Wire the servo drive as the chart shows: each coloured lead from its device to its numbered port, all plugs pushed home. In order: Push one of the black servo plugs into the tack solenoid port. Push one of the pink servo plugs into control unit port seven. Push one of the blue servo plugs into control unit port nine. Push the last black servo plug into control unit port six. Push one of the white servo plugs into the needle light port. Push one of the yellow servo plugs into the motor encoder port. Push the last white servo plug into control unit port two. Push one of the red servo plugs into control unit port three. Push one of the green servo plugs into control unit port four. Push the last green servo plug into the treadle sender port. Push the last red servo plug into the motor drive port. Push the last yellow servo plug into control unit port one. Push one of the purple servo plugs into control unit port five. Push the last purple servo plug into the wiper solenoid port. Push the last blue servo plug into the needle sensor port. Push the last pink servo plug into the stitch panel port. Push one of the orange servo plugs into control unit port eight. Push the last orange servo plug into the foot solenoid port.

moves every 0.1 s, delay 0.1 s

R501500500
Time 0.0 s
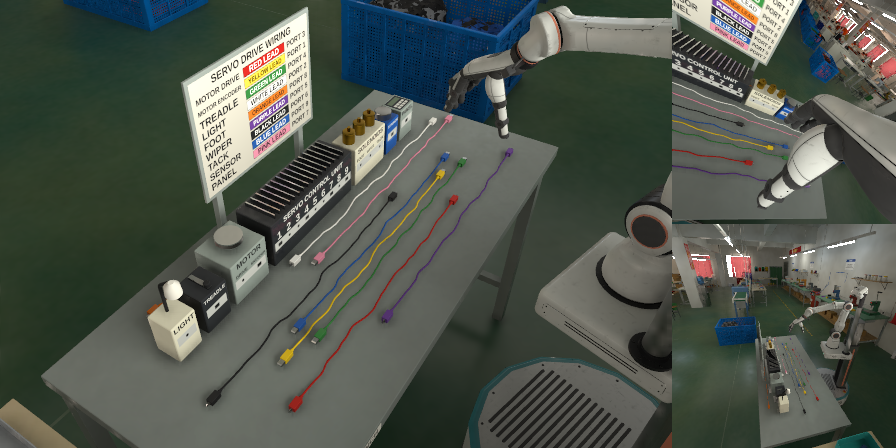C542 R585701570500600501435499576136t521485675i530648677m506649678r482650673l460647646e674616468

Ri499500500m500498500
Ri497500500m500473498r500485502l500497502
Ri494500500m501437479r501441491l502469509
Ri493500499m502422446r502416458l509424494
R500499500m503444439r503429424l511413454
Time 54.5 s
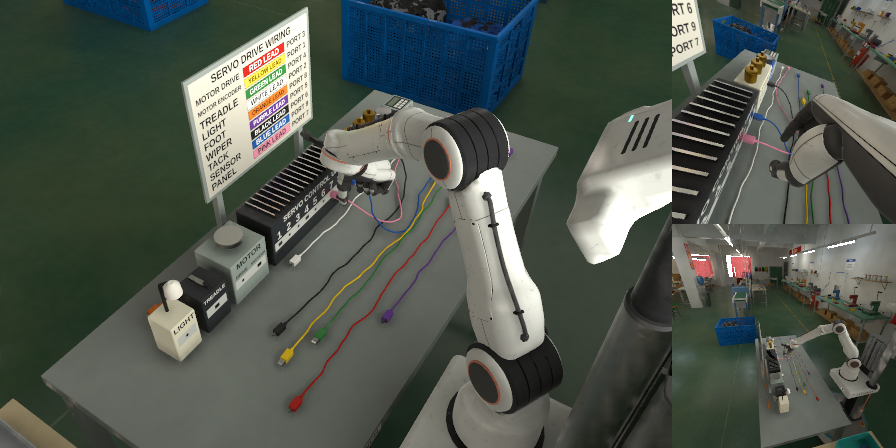C542 R510743549480596519567500574024t521534677i522599678m509561605r486557594l470555585e548628434

hold
hold
hold
hold
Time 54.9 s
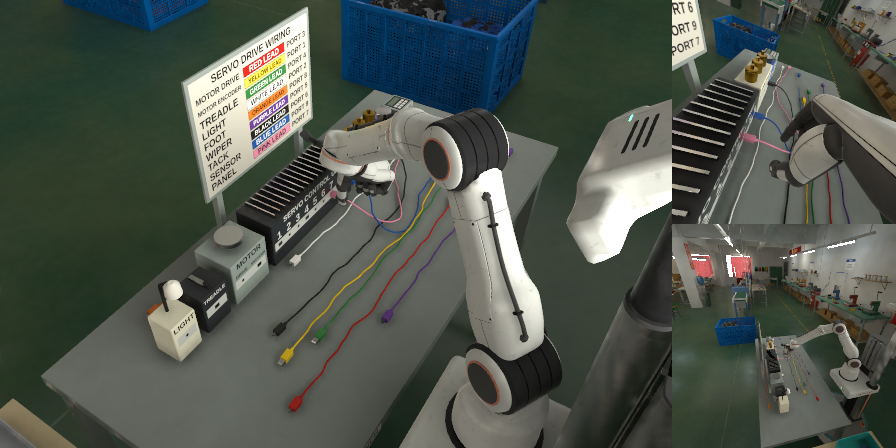C542 R510743549480596518567500574024t521534677i522599678m509561605r486557594l470555585e548628433

hold
hold
R499486496500498500500
R496474491501495499500
R492476482502489498500
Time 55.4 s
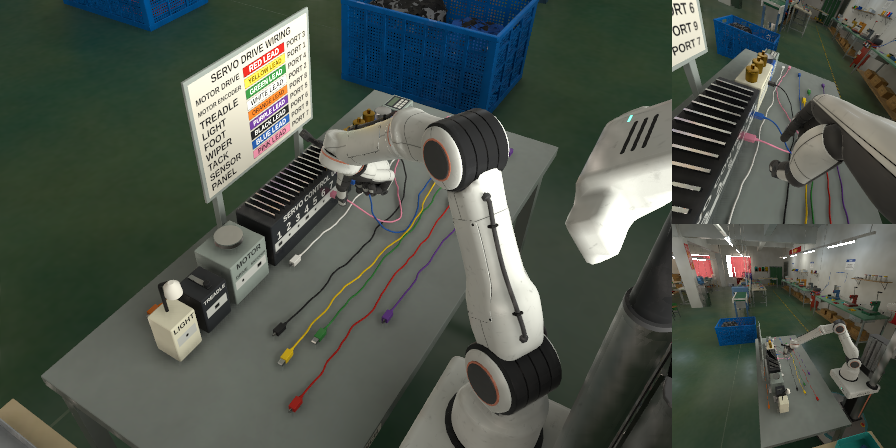C542 R510741549480596518566500575024t521534677i522599678m509561605r486557594l470555585e548627432

R488489475502484496500
R487498472502483497500
R486502471502482498500
R487505471502482498500
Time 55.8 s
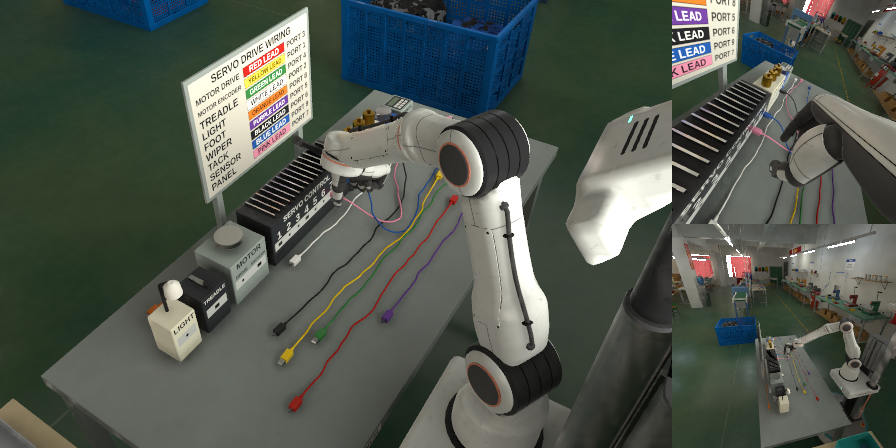C542 R505735538481597517547494588024t521534677i522599678m509561605r486557594l470555585e553621420

R486506471501482498500
R486506471501481499500
R486505470500481500500
R486506469500481500500
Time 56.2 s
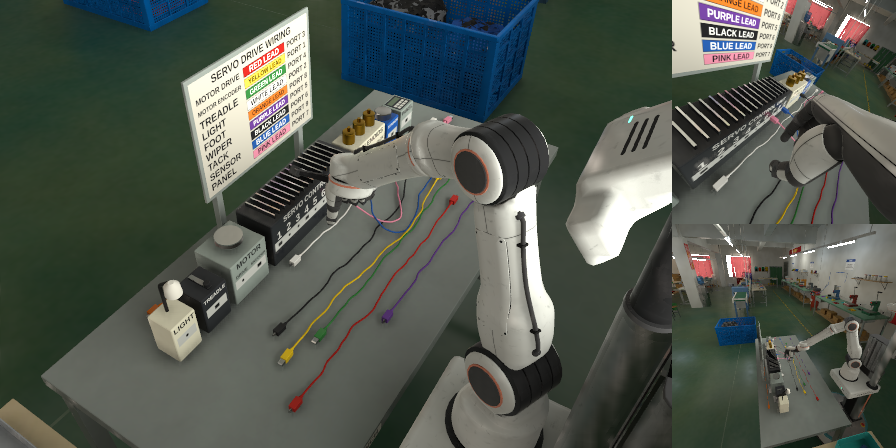C542 R498738525479597514520490598024t521534677i522599678m509561605r486557594l470555585e557619413

R486506470500481500500
R486506471499482500500
R486506471499482501500
R485506470499481501500
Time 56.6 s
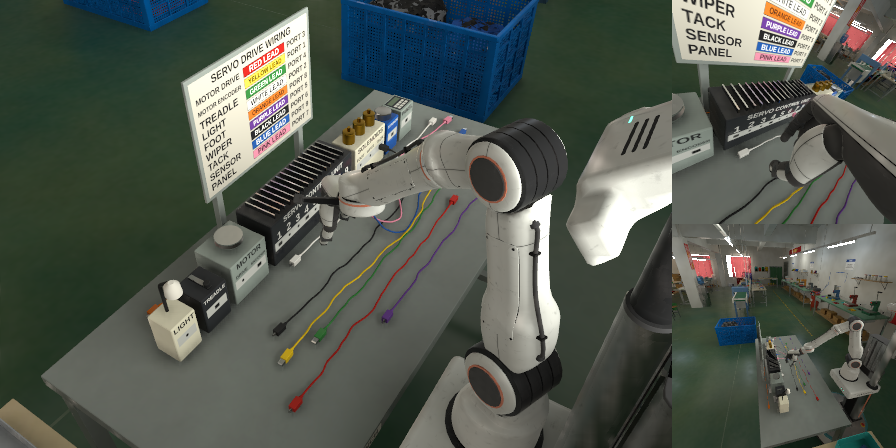C542 R491740512477597508492490599024t521534677i522599678m509561605r486557594l470555585e560617408

R485507470498481501500
R485506471497481501500
R486507471497482500500
R486506472498482500500
